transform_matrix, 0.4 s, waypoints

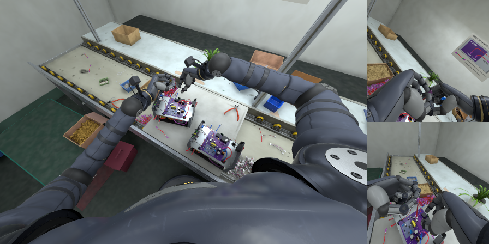R 543 -107 306, -5 45 -89, 100 10 0, 9, tips 15 30 125, 16 65 126, 6 44 74, -10 40 66, -22 39 60. L 543 -79 356, 10 -98 -17, -99 -11 0, 0, tips 18 -37 107, 19 -54 108, 7 -45 65, -10 -41 58, -22 -41 53. Base. Head -13 60. Camera 115 -16 730, 49 -11 -86, -23 -97 0
right matrix: -0.082 0.995 -0.048 0.543 0.886 0.095 0.454 -0.107 0.457 -0.005 -0.890 0.306; gripper: 0.009; thumb: 0.015 0.030 0.125; index: 0.016 0.065 0.126; middle: 0.006 0.044 0.074; ring: -0.010 0.040 0.066; little: -0.022 0.039 0.060
left matrix: 0.016 -0.994 0.105 0.543 -0.174 -0.106 -0.979 -0.079 0.985 -0.002 -0.175 0.356; gripper: 0.000; thumb: 0.018 -0.037 0.107; index: 0.019 -0.054 0.108; middle: 0.007 -0.045 0.065; ring: -0.010 -0.041 0.058; little: -0.022 -0.041 0.053
base: 0.000 0.000 0.000
head: -0.229 1.041

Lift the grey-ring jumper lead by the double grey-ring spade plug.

right matrix: -0.083 0.995 -0.048 0.543 0.886 0.095 0.453 -0.106 0.456 -0.005 -0.890 0.306; thumb: 0.015 0.031 0.124; index: 0.015 0.065 0.125; ring: -0.010 0.041 0.066
left matrix: 0.017 -0.994 0.105 0.544 -0.173 -0.107 -0.979 -0.078 0.985 -0.002 -0.174 0.356; thumb: 0.019 -0.040 0.105; index: 0.020 -0.051 0.106; ring: -0.010 -0.042 0.058; little: -0.021 -0.040 0.053
base: 0.000 0.000 -0.190
